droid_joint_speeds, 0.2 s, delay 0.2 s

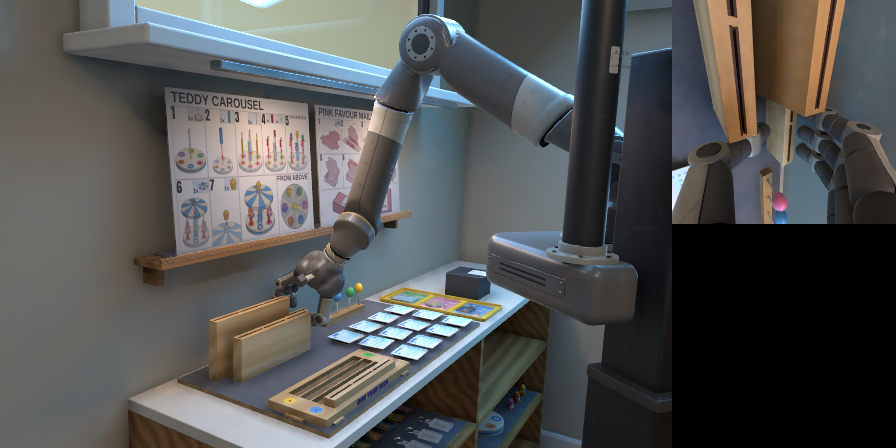R joints -41 50 -6 110 -10 -20 21, 587 393 77, 46 37 -80, 63 50 60, 36, tips 0 -31 176, 30 28 178, 0 29 178, -30 29 178. Torso joints 802. Base. Camera -671 697 478, 94 -30 -14, -30 -95 3

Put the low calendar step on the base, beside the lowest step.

[0.00, 0.01, 0.00, -0.02, -0.01, 0.01, 0.00, 0.76, 0.000, 0.000, 0.000, 0.000, 0.000, 0.000, 0.000, 0.000, 0.000, 0.000, 0.000, 0.000, 0.000, 0.000, 0.000, 0.00]
